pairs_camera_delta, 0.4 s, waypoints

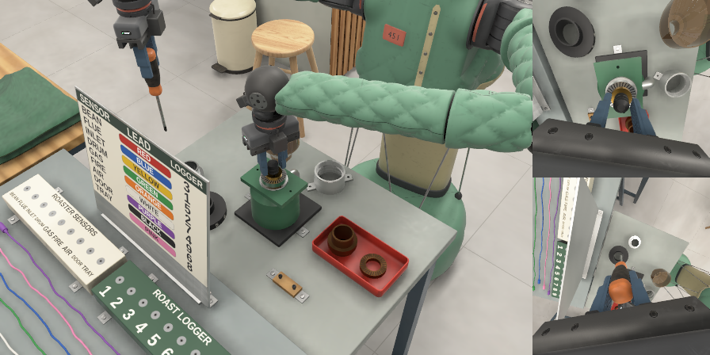R -227 -217 1031, 6 69 72, 17 -72 68, 29. L 15 -26 1157, 6 69 72, 90 -36 27, 34. Camera 989, -5 -69 -72

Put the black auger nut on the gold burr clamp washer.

R: position x=+0 y=+0 z=+0 rotation rx=+0.0 ry=-0.2 rz=+0.0 grip=-5 | L: position x=+0 y=+0 z=+0 rotation rx=-3.0 ry=-35.6 rz=-37.5
